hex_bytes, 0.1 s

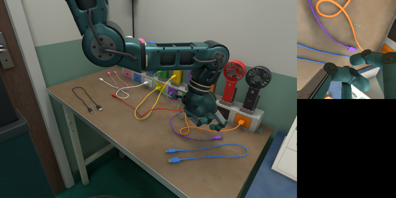R 197 380 474, 42 90 12, 87 -43 24, 24, tips 0 29 107, 13 8 137, -14 8 136. Base. Camera 439, 1 50 86, 100 -1 0

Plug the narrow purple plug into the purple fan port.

80D7FA85C800800800D7E8008007E5800800800800800800800800800
